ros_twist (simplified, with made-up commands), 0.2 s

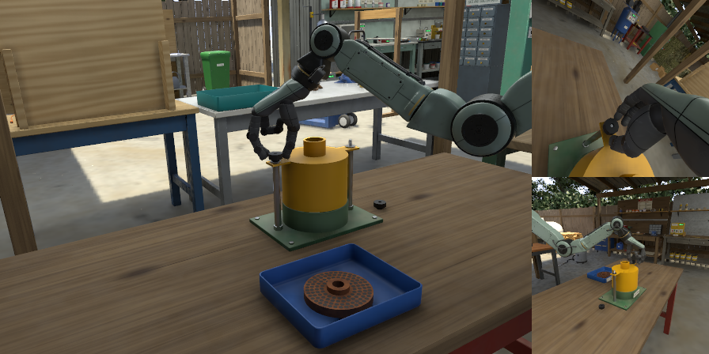R 808 101 196, -1 0 -100, 92 40 0, 31, tips 19 31 148, 31 81 150, 8 80 150, -14 49 80. Camera 216 865 459, 60 -74 -32, -78 -62 -4

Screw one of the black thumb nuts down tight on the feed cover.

twist: {linear: {x: -0.043, y: 0.057, z: -0.001}, angular: {x: 0.00, y: 0.00, z: 0.01}}
gripper: {position: 0.032}
thumb: {thumb_x: 0.000, thumb_y: 0.000, thumb_z: 0.000}
index: {index_x: 0.000, index_y: 0.000, index_z: 0.000}
middle: {middle_x: 0.000, middle_y: 0.000, middle_z: 0.000}
ring: {ring_x: 0.000, ring_y: 0.000, ring_z: 0.000}
